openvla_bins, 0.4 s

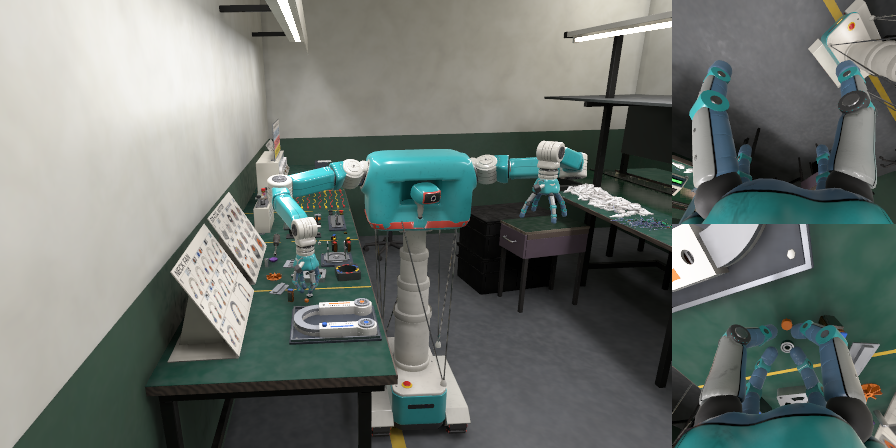R -98 218 1548, 3 95 30, -52 -24 82, 25, tips 0 -19 123, 20 0 123, 0 20 123, -20 0 123. L 711 -34 1561, 2 95 30, -100 3 -2, 126, tips 0 73 123, 73 0 123, 0 -73 123, -73 0 123. Base. Camera 1516, -2 -96 -30

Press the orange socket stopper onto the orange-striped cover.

126 148 133 128 128 128 52 128 128 128 128 128 128 128 128 128 128 128 128 128 128 128 128 128 128 255 128 128 128 128 128 128 128 128 128 128 128 128 128 128 128
